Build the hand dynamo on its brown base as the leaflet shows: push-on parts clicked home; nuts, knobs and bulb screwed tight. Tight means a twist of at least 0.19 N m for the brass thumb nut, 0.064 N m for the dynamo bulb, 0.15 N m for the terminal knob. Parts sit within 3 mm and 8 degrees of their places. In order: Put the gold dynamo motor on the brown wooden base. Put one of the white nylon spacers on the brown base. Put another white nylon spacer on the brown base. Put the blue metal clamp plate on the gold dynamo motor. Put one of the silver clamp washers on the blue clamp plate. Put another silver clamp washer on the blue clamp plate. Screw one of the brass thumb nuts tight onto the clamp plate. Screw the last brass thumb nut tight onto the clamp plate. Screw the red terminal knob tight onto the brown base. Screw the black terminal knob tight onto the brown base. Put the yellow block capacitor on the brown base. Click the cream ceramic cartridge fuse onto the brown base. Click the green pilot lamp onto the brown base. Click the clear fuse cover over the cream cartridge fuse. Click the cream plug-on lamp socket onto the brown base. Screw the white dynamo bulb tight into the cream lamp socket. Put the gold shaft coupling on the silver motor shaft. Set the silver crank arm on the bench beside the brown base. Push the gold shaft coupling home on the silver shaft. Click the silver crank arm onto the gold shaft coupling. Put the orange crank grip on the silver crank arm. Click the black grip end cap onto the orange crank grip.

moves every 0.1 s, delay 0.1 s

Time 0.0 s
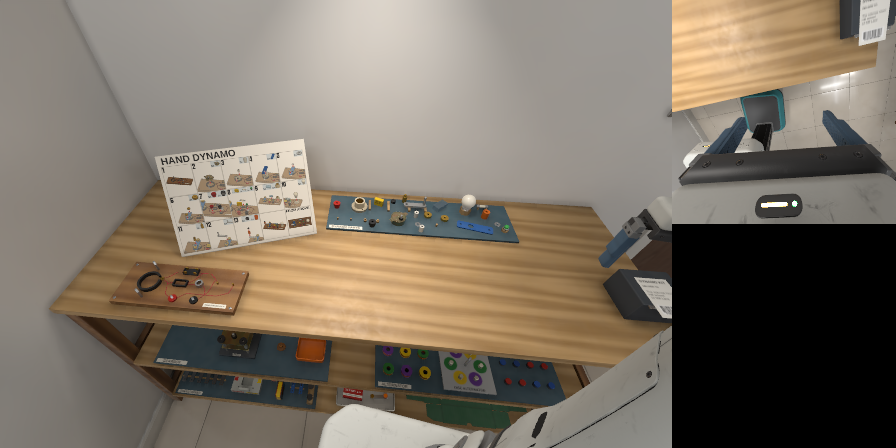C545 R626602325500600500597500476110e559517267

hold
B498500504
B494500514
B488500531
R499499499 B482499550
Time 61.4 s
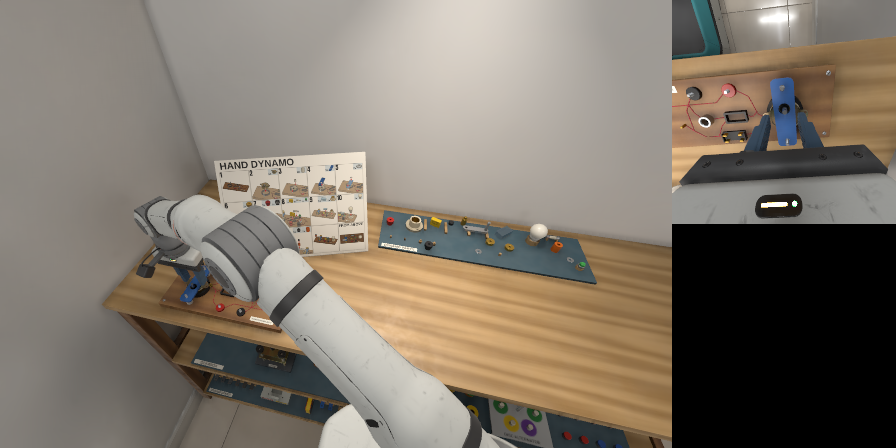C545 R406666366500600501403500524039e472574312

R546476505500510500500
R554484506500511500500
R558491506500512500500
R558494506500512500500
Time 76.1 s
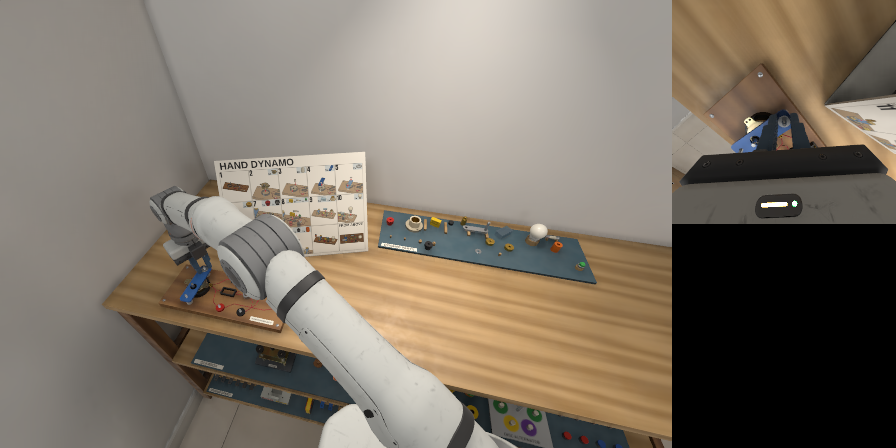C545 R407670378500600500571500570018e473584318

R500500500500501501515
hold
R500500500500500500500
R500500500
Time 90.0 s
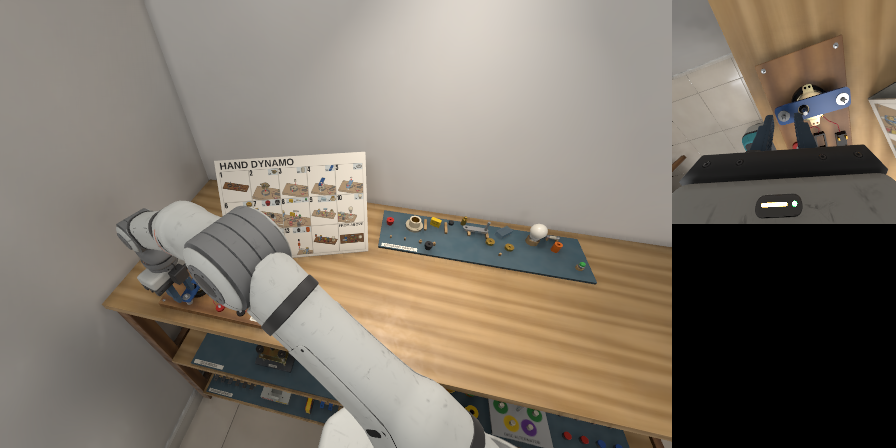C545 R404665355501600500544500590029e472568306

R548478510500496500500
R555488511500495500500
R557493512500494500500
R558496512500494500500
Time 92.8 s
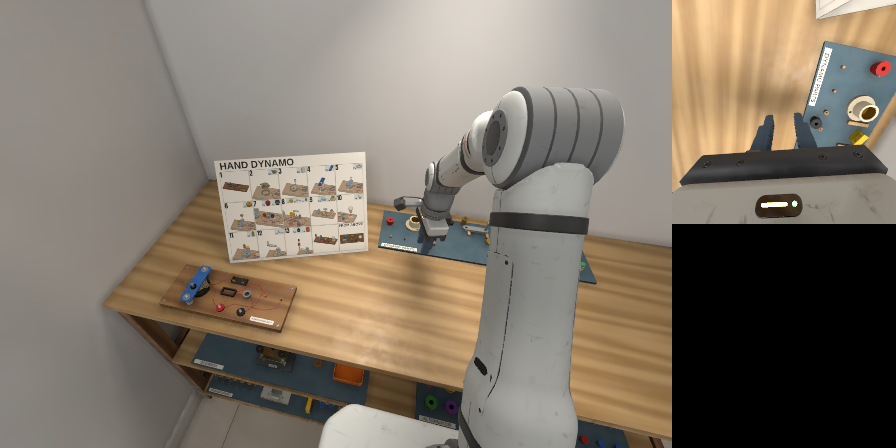C545 R562659388500600500496500600029e552539319

R557503511500495500500
R558504511500495499500
R558504512501495499500
R557504512501495499500
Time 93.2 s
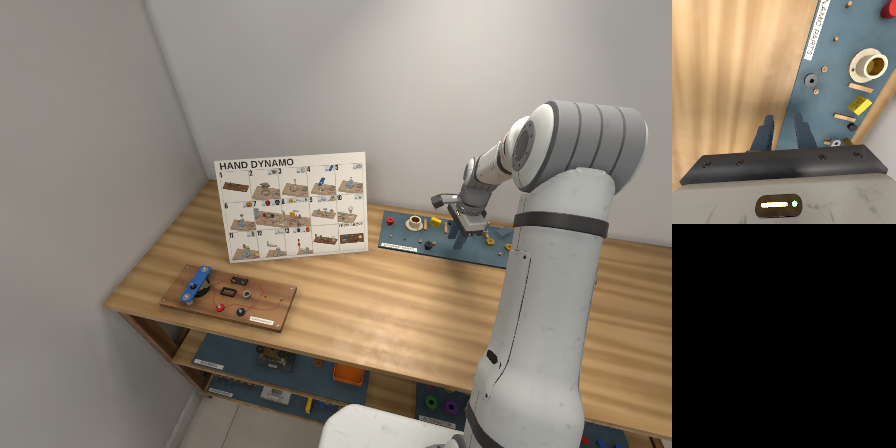C545 R586660392500600500488500599029e564545322

R557504512500495500500
R557505511500495500500
R558507511500495500500
R555509511500495499500
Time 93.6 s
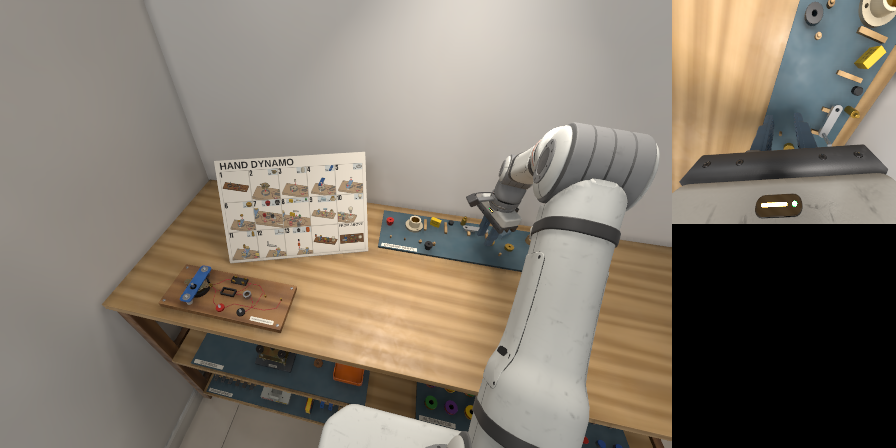C545 R609662397499600500481500598029e576554326

R551513511500495499500
R539515508
R525516505501498500500
R511511502
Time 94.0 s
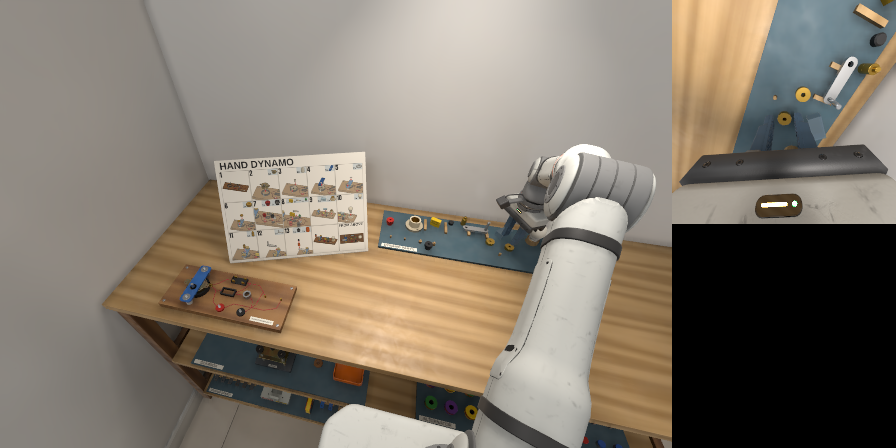C545 R629667401500600500475500597029e587567330

R504506501
hold
hold
hold
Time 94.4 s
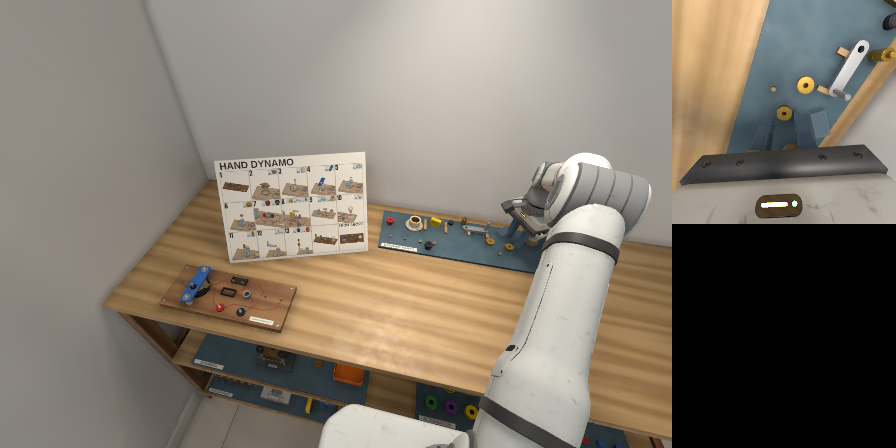C545 R632670402500600500474500597029e590570331

hold
hold
R500499500500500500512
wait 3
R500501499
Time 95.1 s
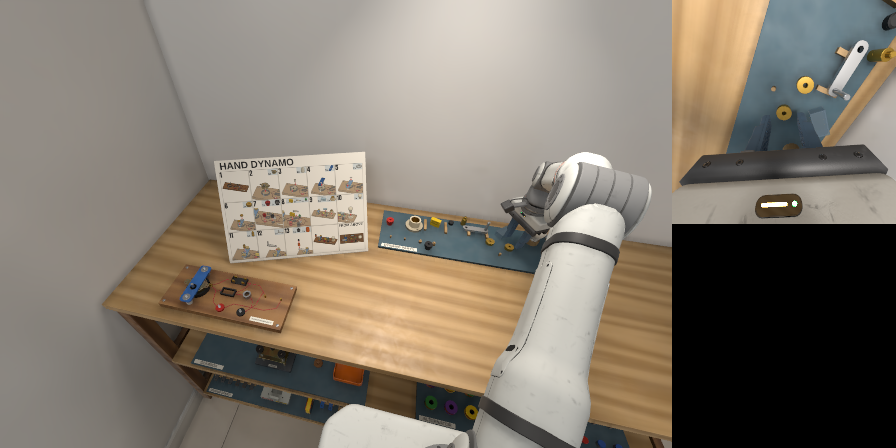C545 R632670402500600500474500597041e589570331

R500505500
R500510500
R500514500
R500516500
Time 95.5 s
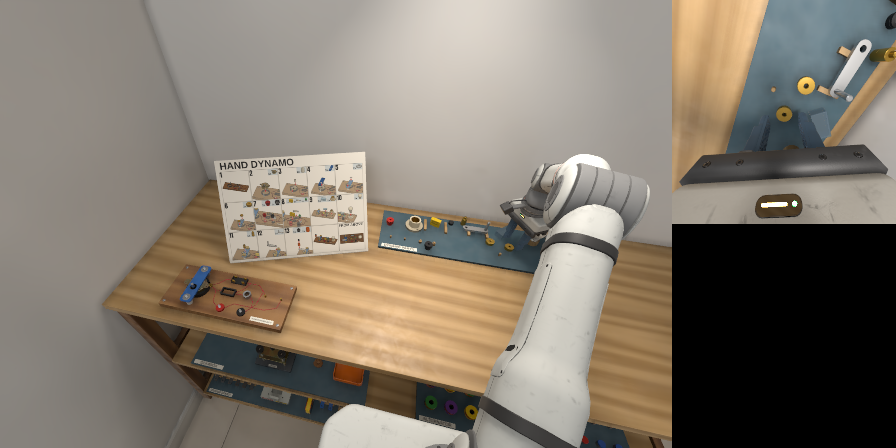C545 R632672402500600500474500597041e590571331

R500514500
R500510500
R500505500
hold
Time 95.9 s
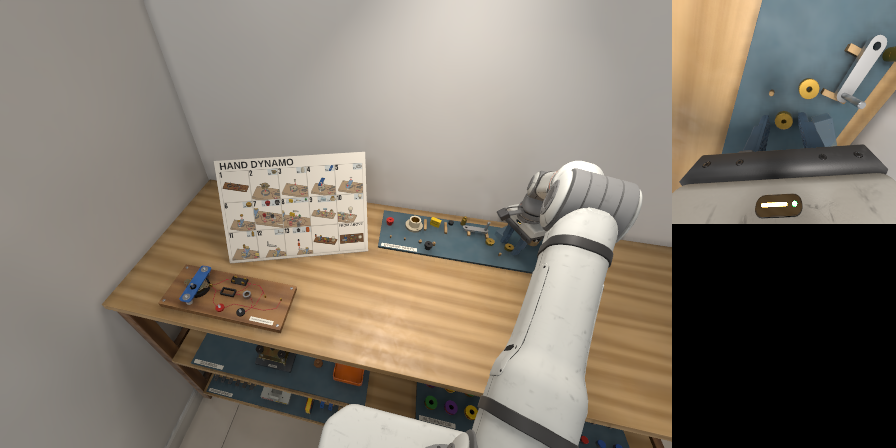C545 R632677402500600500474500597041e590574332

hold
R500499500500500500460
hold
hold
hold
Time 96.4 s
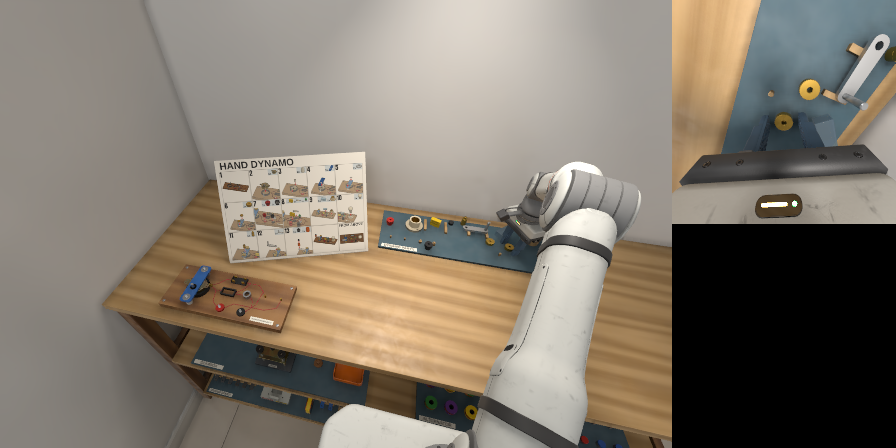C545 R632678402500600500474500597039e591574332

hold
hold
hold
R499495499
R497486499500499500500
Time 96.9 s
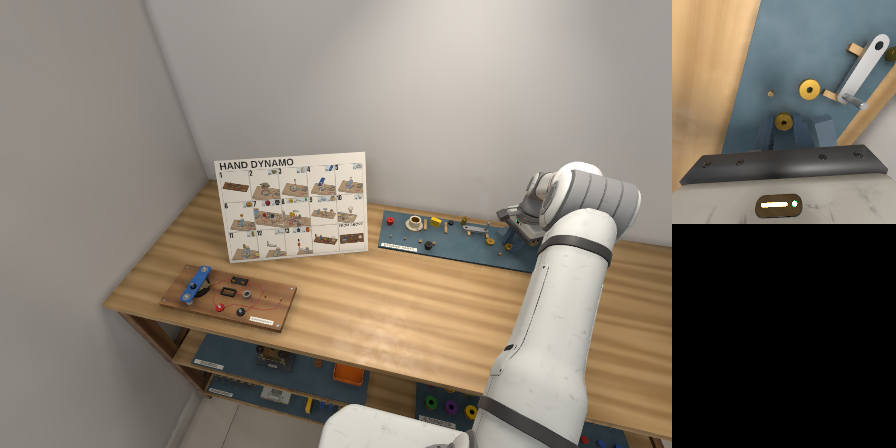C545 R632678402500600500474500597025e591574332

R486479498500497500500
R471476497500493500500
R456479495500490500500
R447483494500488500500
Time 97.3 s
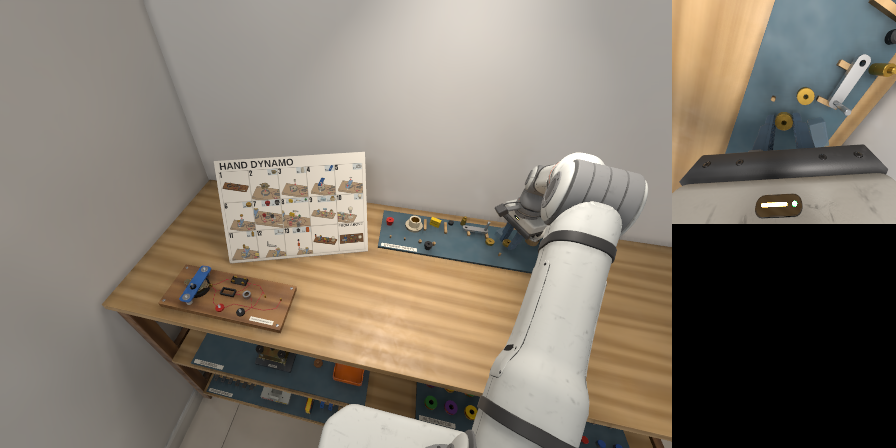C545 R627671401500600500470500595025e587567331

R443488493499487500500
R442491494499486500500
R441494494500486500500
R441494493500486500500
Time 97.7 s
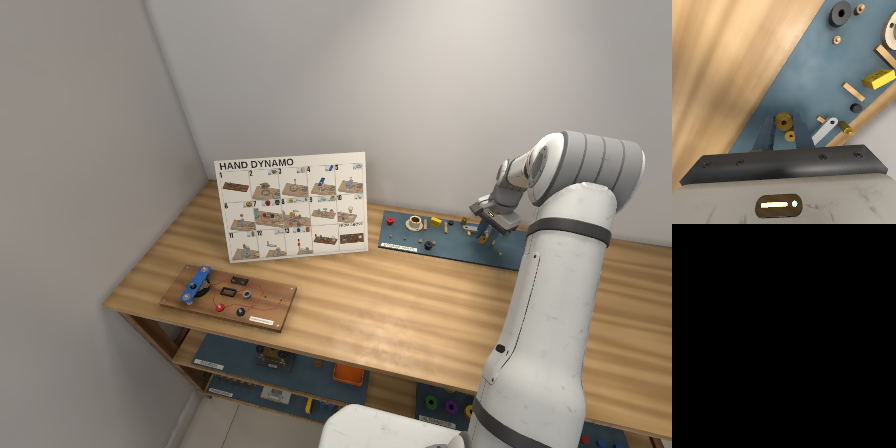C545 R605666399500600500453500588025e574555328

R441494493500486501500
R441495493500486501500
R441496493500486501500
R441495493500486500500
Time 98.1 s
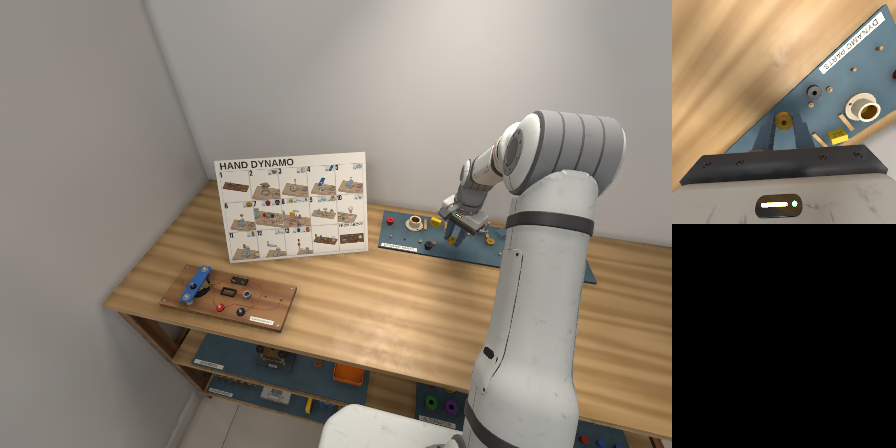C545 R581664396500600500437500577025e562548326

R441495494500487500500
R442496494500487500500
R442496494500486501500
R441497493499486501500
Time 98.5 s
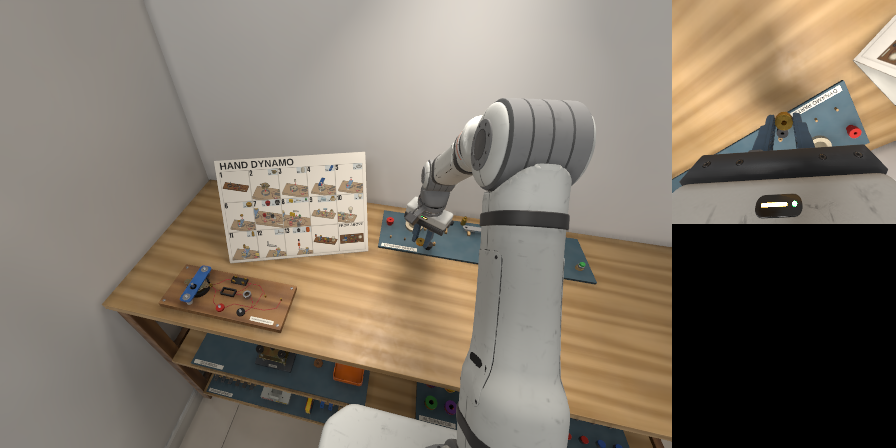C545 R557662394501600501423500564025e550543323

R441496493499486501500
R441497493500486500500
R441496493500486500500
R441497493500486500500
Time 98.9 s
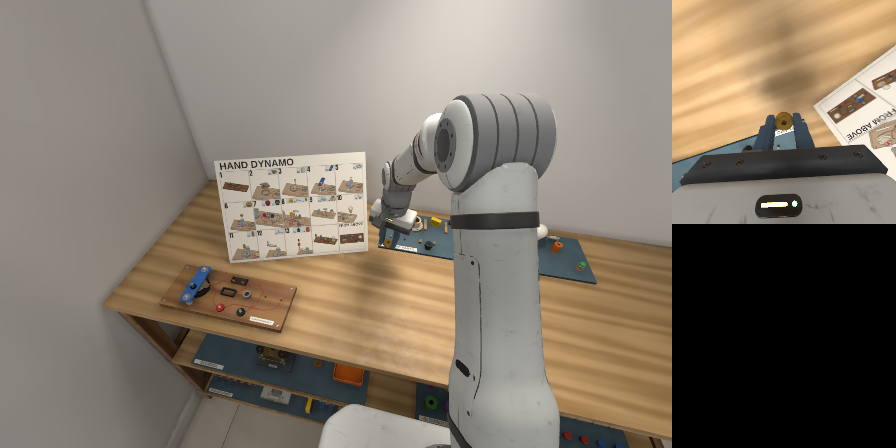C545 R533661391500600500412500547025e538541321

R441497494500486501500
R442497493500486501500
R442497493500487501500
R441497493500487500500
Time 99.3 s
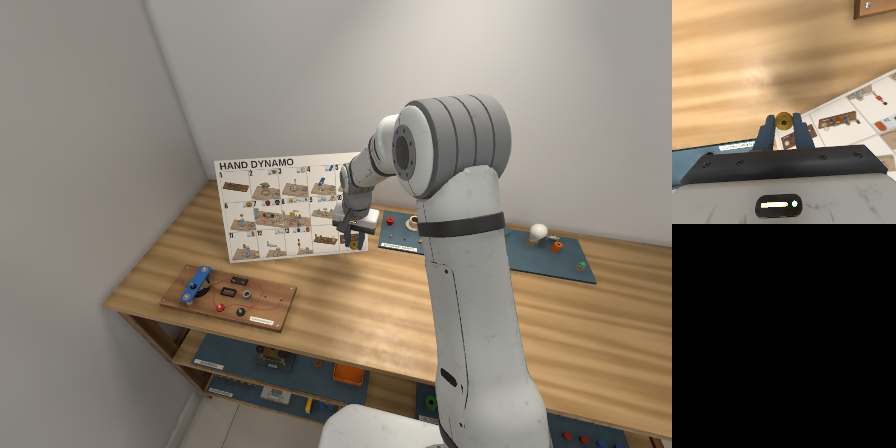C545 R509660388500600500404500529025e526542320

R441497494500486500500
R441497493500486501500
R441497493500486501500
R441498493500486501500
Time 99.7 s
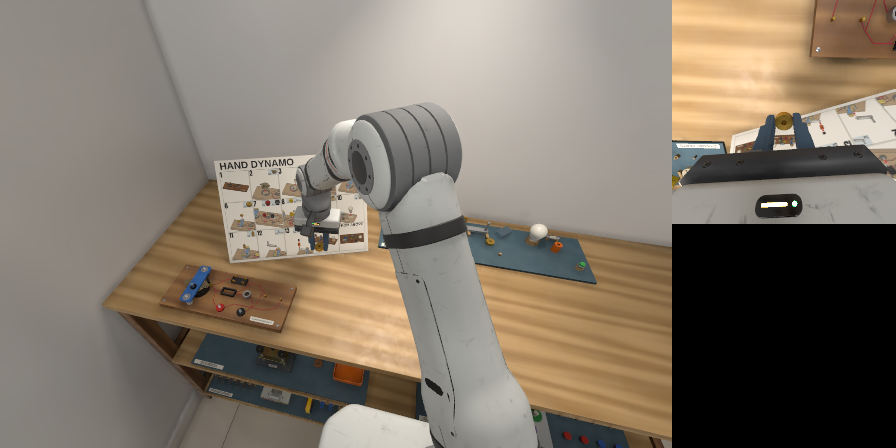C545 R485658386500600500401500510025e515544318

R441498494500486500500
R442498493500487500500
R441498493500487501500
R441498493500486501500
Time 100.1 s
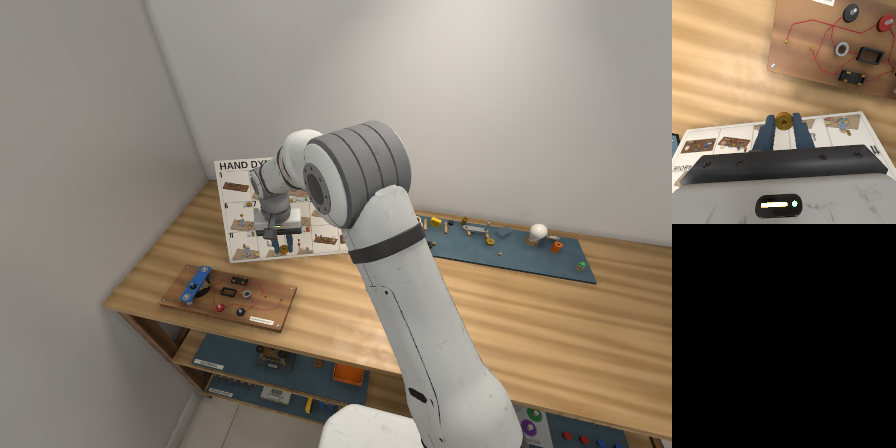C545 R461658383501600500400501491025e503549317

R441499494500486500500
R441499494500486500500
R441501493500486501500
R442503493500486501500
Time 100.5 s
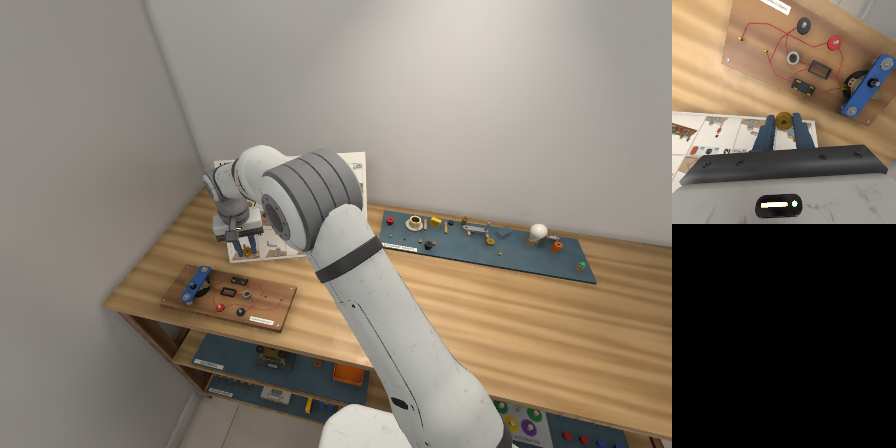C545 R437657381501600500404501471025e490558317

R445506494500487501500
R449511494500488500500
R461514495500491500500
R476517497500495501500
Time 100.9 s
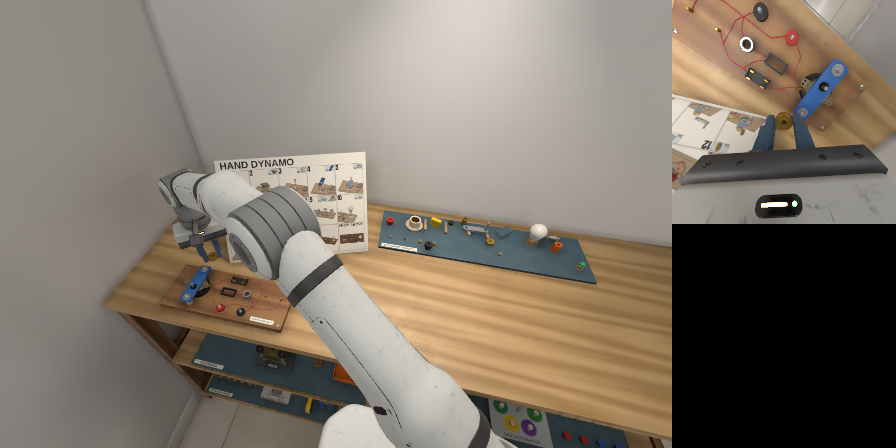C545 R415659378500600500411500454025e478573317

R490512500500498501500
R497506500
hold
hold
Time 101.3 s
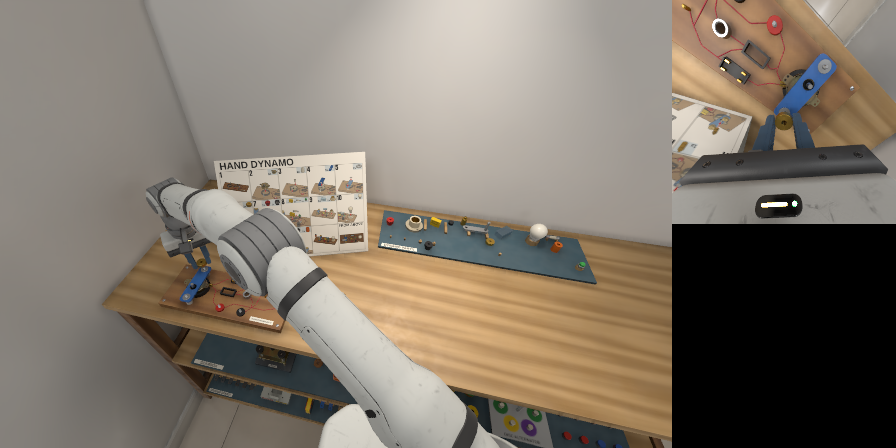C545 R408664377500600500414500450025e474581317

hold
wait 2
R501502500
R501504499
R501505499
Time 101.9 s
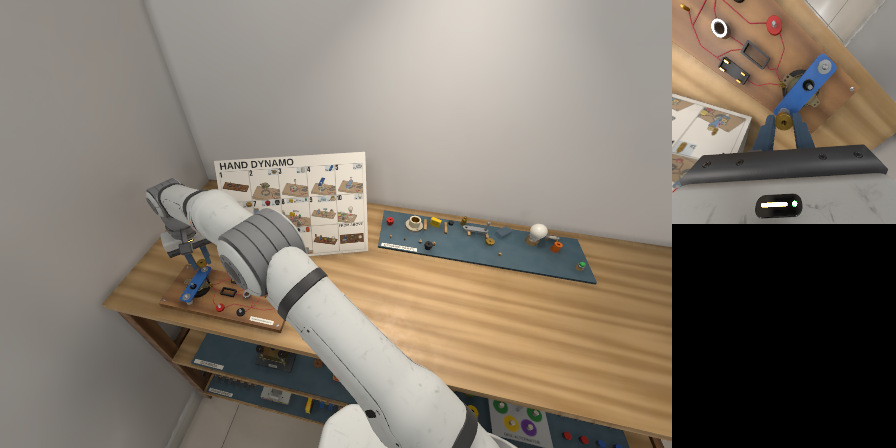C545 R408665377500600500414500450025e474581317

R500504499
R500505500
R500505500
R500504500
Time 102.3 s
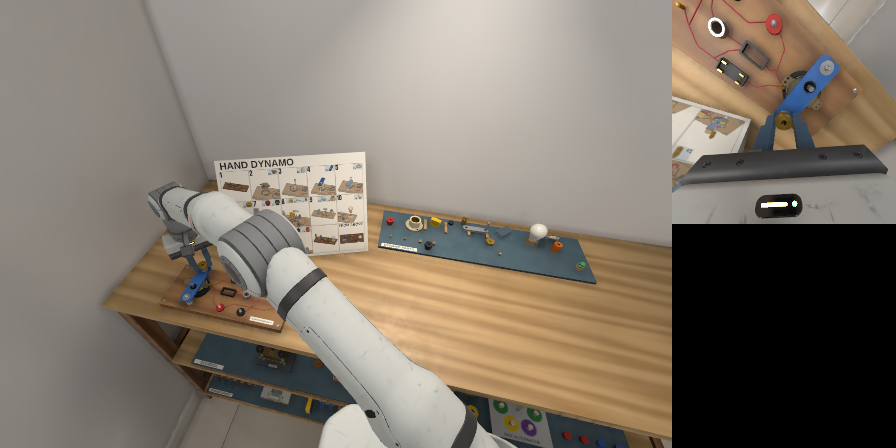C545 R408667377500600500414500450025e473581318

hold
hold
R500501500500512500500
R500501500500526500500
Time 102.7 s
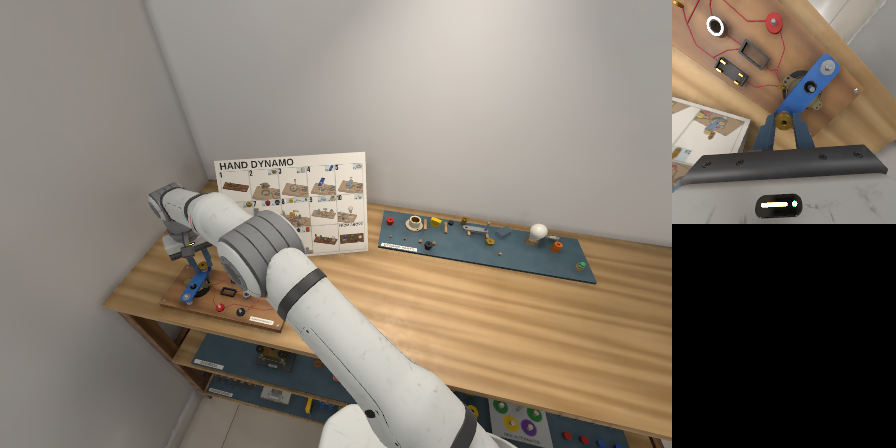C545 R408667377500600500413500450025e473582318

R500501500500542500500
R500501500500554500500
R500501500500560500500
R500501500500562500500
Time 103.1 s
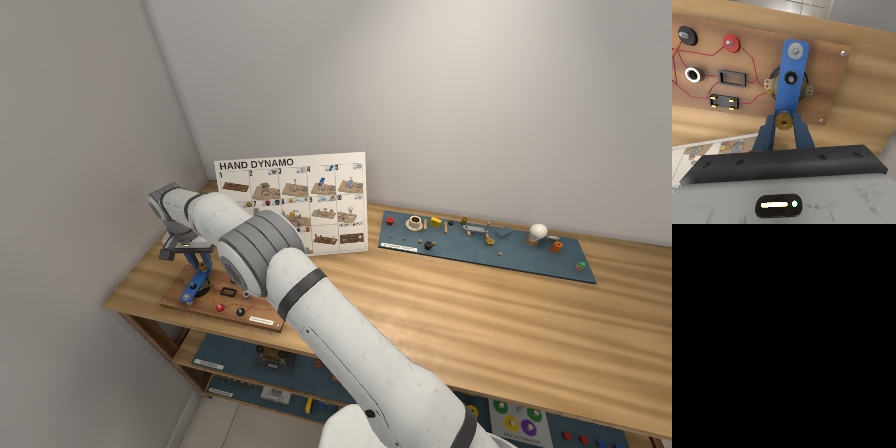C545 R408667377500600500400500510025e473581318

R500501500500562499500
R500501500500562499500
R500501500500562499500
R500501500500562499500
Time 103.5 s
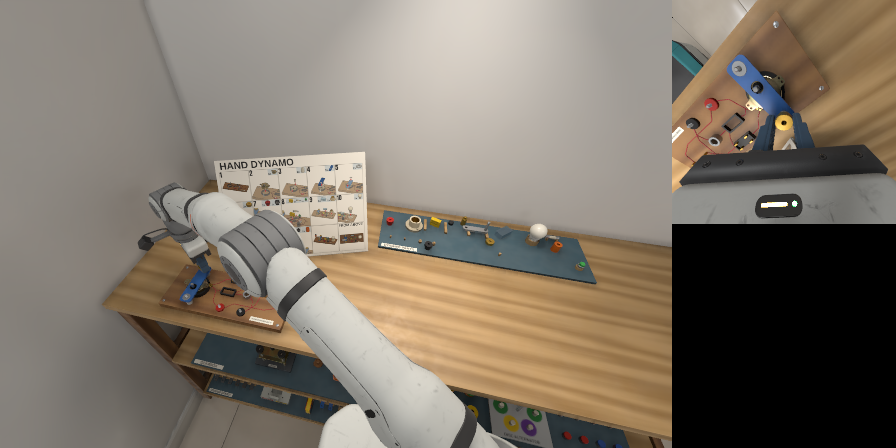C545 R408667377500600500442500582025e473581318

R500501500500562499500
R500501500500562500500
R500501500500561500500
R500501500500561500500
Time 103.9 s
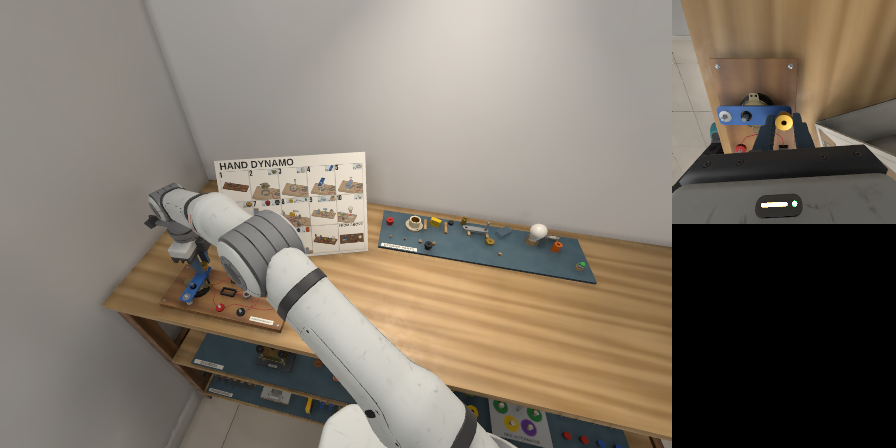C545 R408667377500600500525500597025e473581318

R500501500500562500500
R500501500500562500500
R500501500500561500500
R500501500500561500500
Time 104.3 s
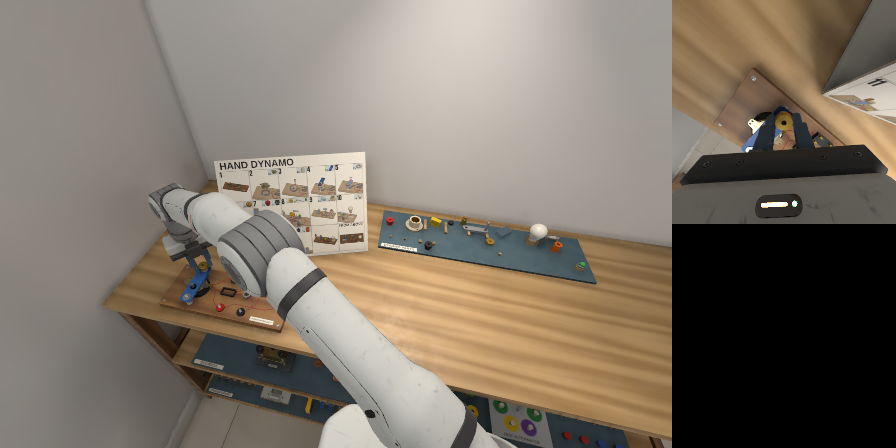C545 R408667377500600500589500545025e473581318

R500501500500562500500
R500501500500562500500
R500501500500562500500
R500501500500561500500
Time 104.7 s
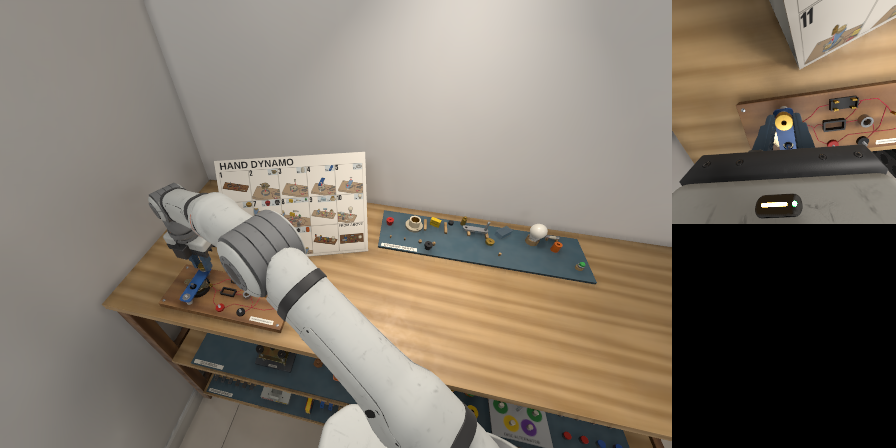C545 R408667377500600500592500461025e473581318

R500501500500561500500
R500501500500561500500
R500501500500562500500
R500501500500561500500
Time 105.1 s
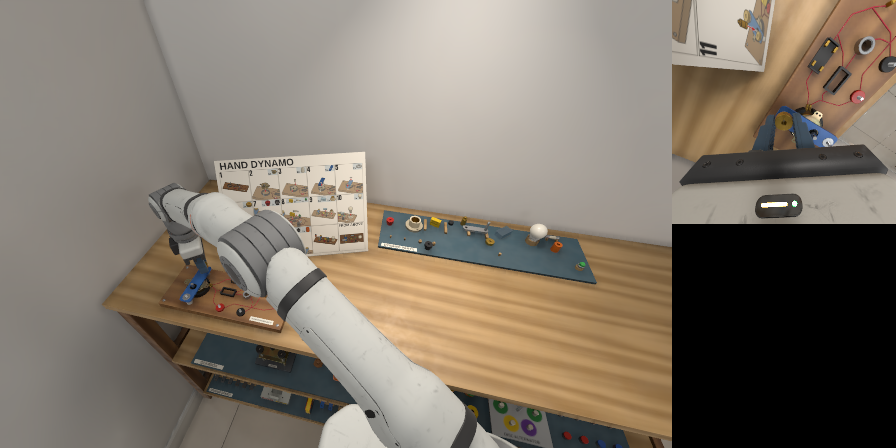C545 R408668377500600500532500405025e473581318

R500501500500559500500
R500501500500554500500
R500501500500535500500
hold
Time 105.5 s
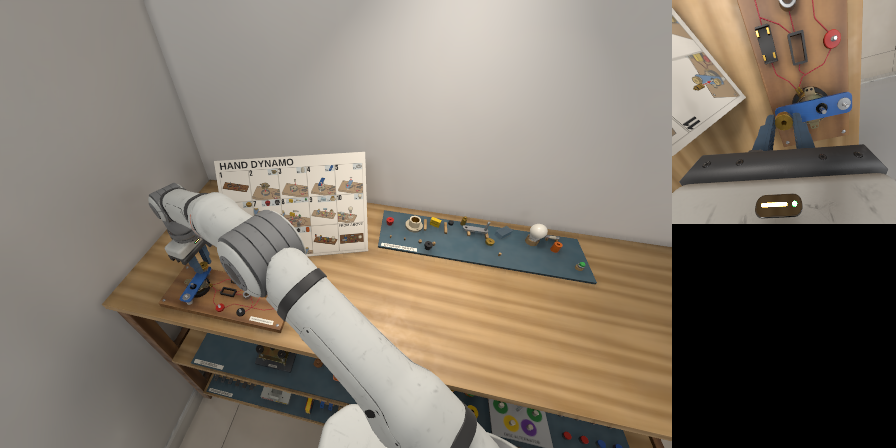C545 R408668377500600500455500410025e473581318

hold
hold
R500501500500500500510
R500501500500500500507
hold
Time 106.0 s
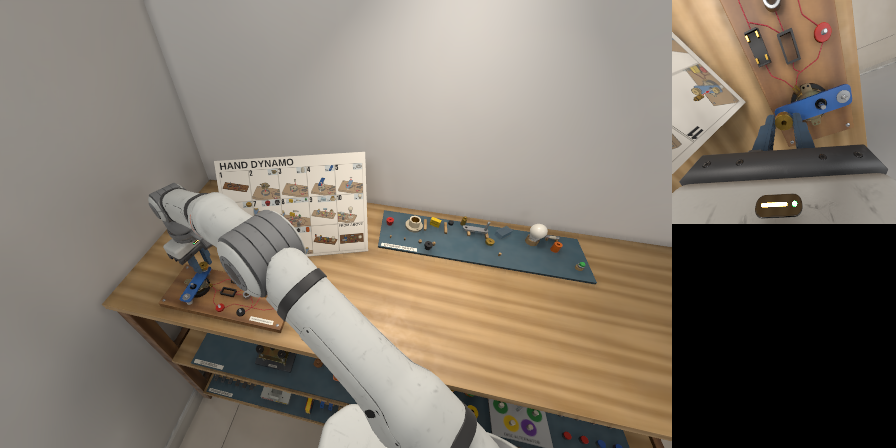C545 R408668377500600500451500413026e473581318

hold
R500499500500493500500
R500499500500482500500
R500499500500466500500
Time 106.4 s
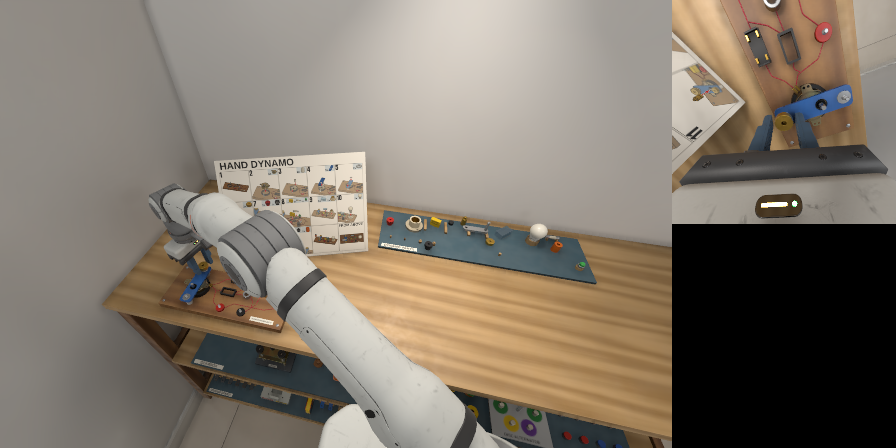C545 R408668377500600500453500412032e473581318

R500499499500451500500
R500499500500442500500
R500499500500438500500
R500499500500438500500
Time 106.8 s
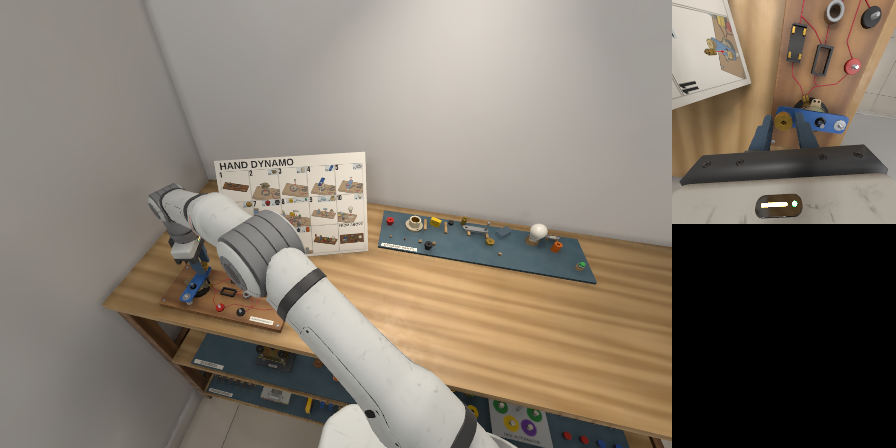C545 R408668377500600500512500401032e473581318

R500500500500438500500
R500500500499438500500
R501500500499437500500
R501500500500437500500
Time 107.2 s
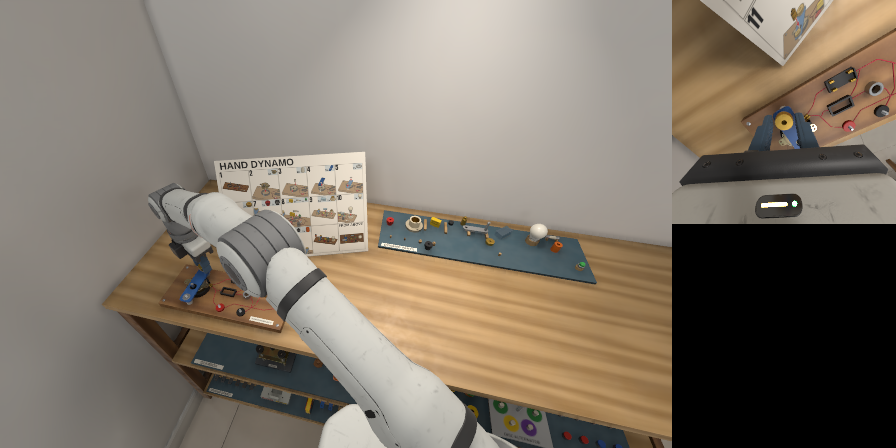C545 R408668377500600500584500445032e473581318

R500500500500438500500
R500500499500438500500
R500500500500438500500
R500499500500438500500
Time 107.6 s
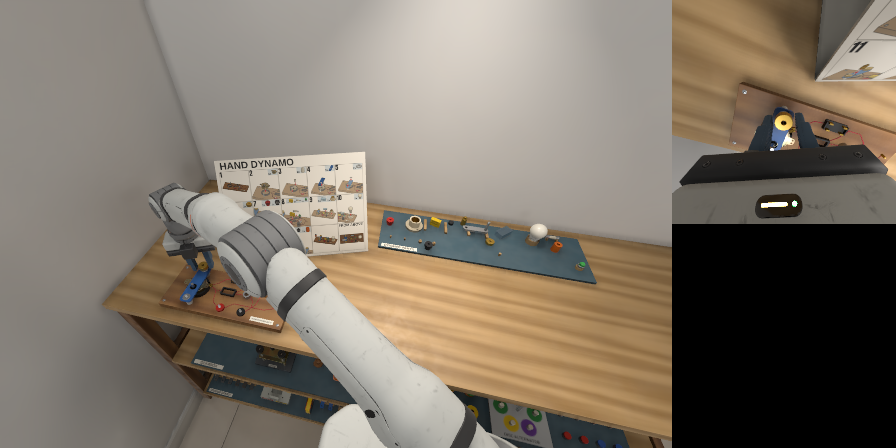C545 R408668377500600500596500529032e473581318

R500499500500438500500
R500500500500438500500
R500500500500437500500
R500500500500437500500
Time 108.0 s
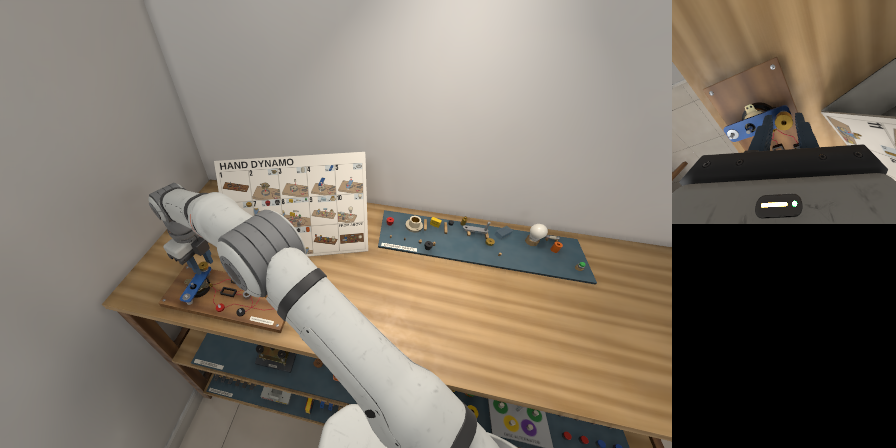C545 R408668377500600500540500592032e474581318

R500500499500438500500
R500500499500438500500
R500499500500438500500
R500500500500438500500
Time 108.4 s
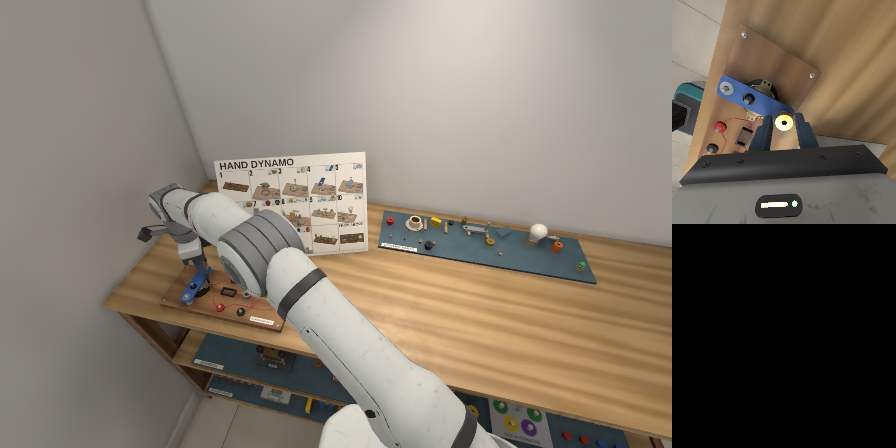C545 R408668377500600500455500589032e473581318

R500500500500438500500
R500500500500438500500
R500499500500438500500
R500500500500439500500
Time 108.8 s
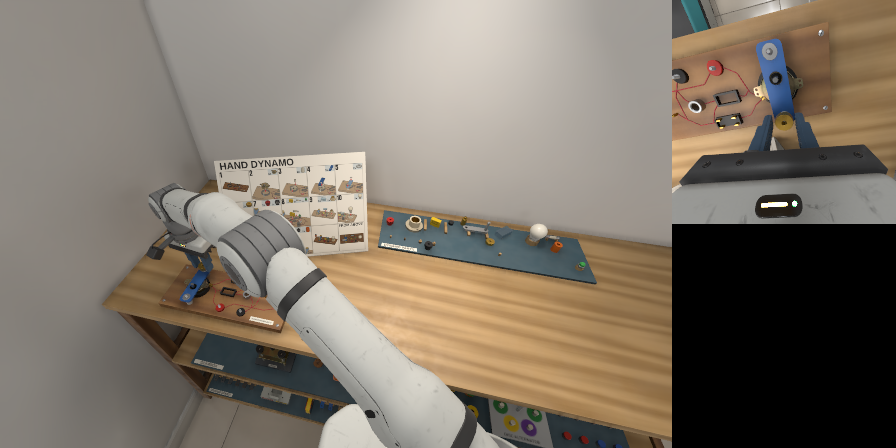C545 R408668377500600500403500524032e473581318

R500500500500441500500
R500500500500454500500
R500500500500476500500
hold
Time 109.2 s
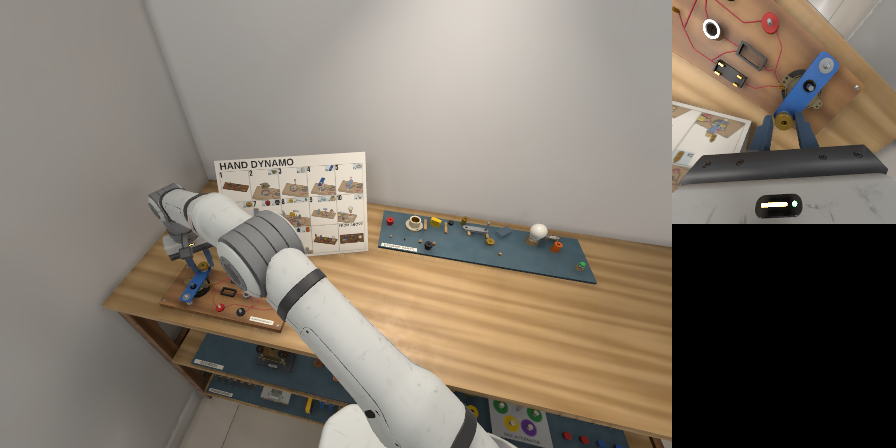C545 R408668377500600500414500448032e473581318

hold
R500499500500500500468
hold
hold
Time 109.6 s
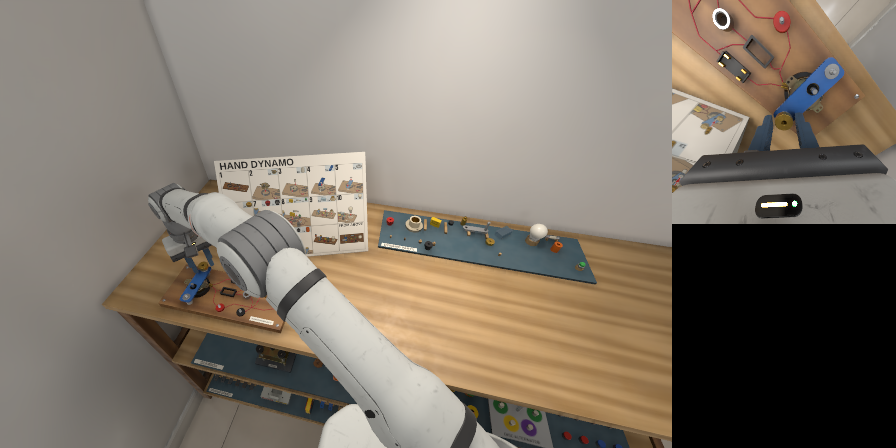C545 R408668377500600500418500443032e473581318

hold
hold
hold
R500500500500503500500
R500500500500513500500
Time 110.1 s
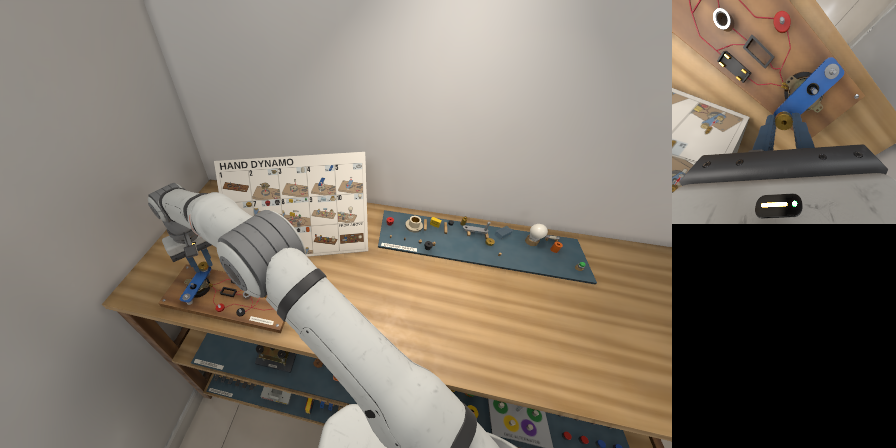C545 R408667377500600500418500443024e473581318

R500500500500525500500
R500500500500541500500
R500500500500554500500
R500500500500561500500
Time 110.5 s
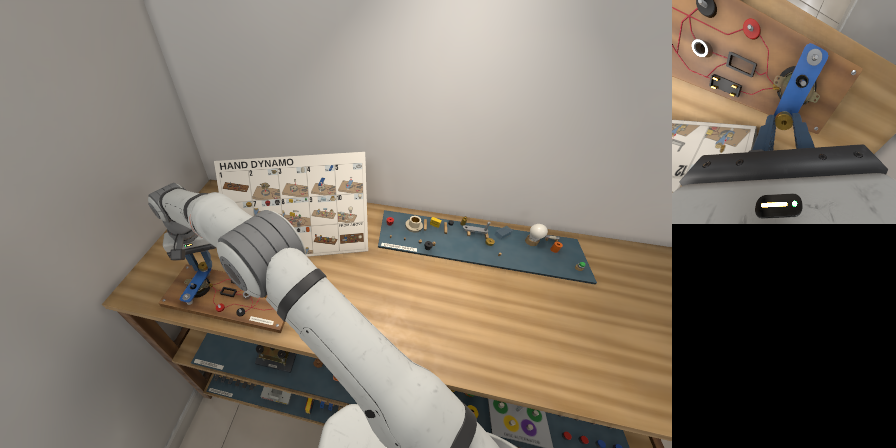C545 R408668377500600500402500482024e473581318

R500500500500562500500
R500500500500562500500
R500500500500562500500
R500500500500563500500
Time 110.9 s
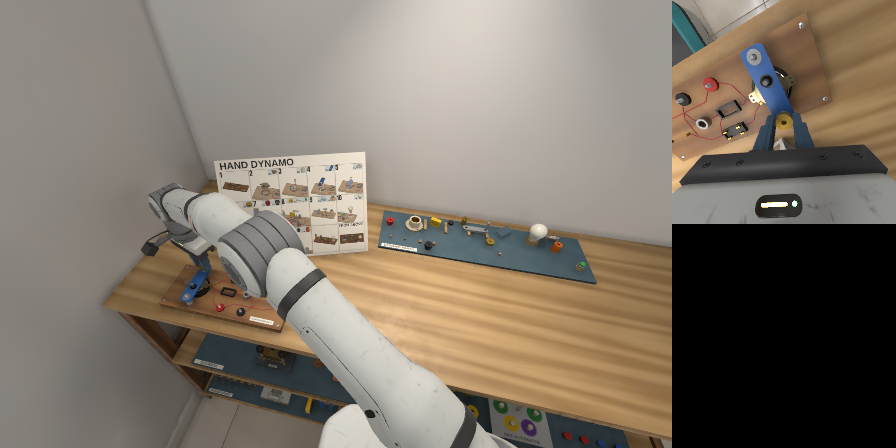C545 R408668377500600500422500563024e473582318

R500500500500563500500
R500500500500562500500
R500500500500562500500
R500500500500562500500
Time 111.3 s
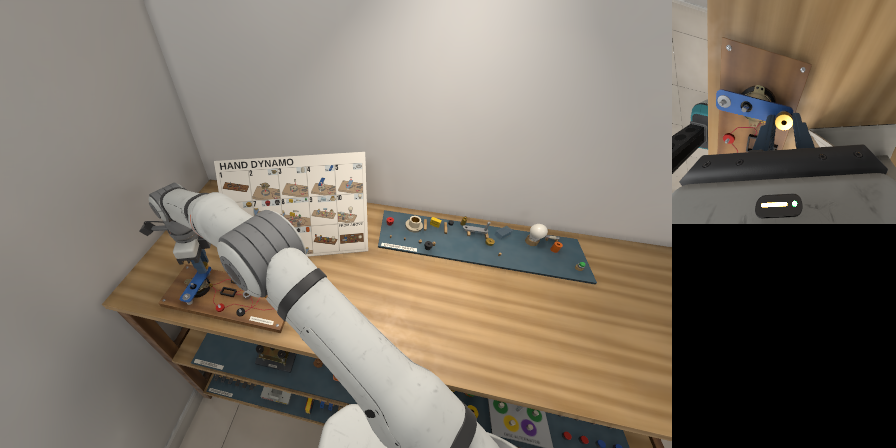C545 R408668377500600500498500600024e473582318

R500500500500563500500
R500500500500563500500
R500500500500562499500
R500500500500562499500
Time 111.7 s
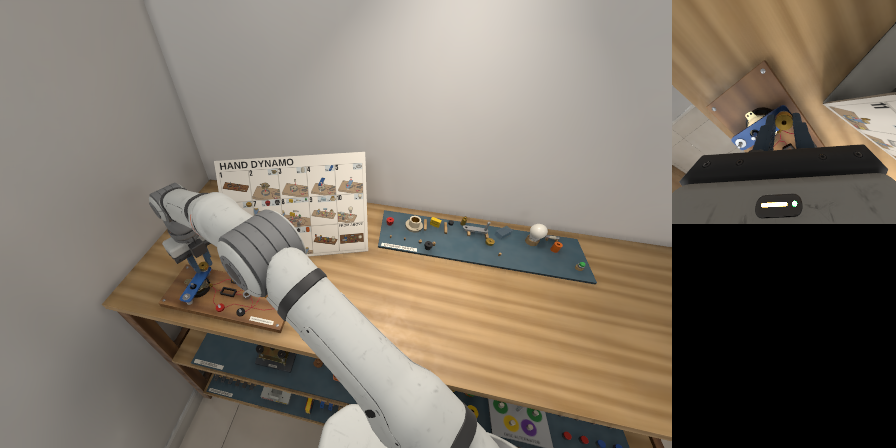C545 R408668377500600500576501565024e474581318

R500500500500562500500
R500500500501562500500
R500500500501562499500
R500500500500563500500
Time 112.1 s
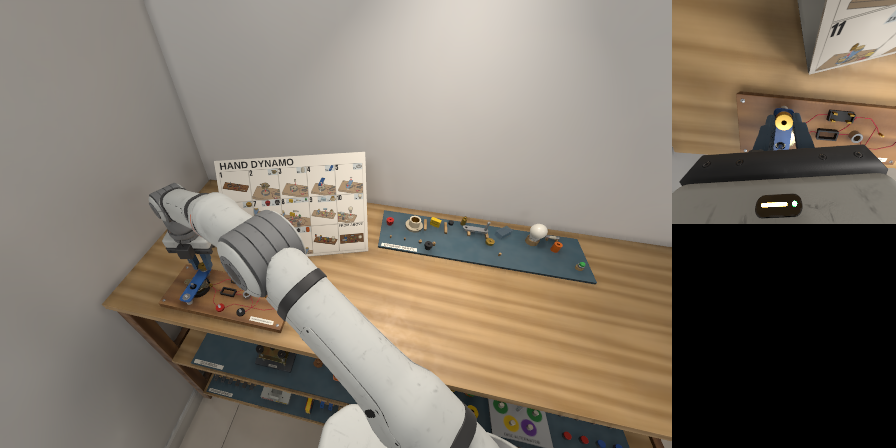C545 R408668377500600500599500485024e473581318

R500500500500563500500
R500500500500562500500
R500500500500562500500
R500500500500562500500
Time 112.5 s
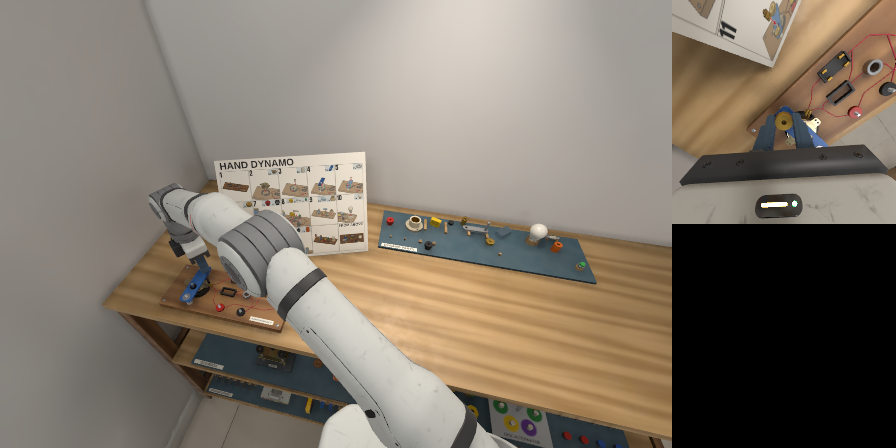C545 R408668377500600500552500415024e473581318

R500500500500562500500
R500500500500560500500
R500500500500554500500
R500500500500535500500
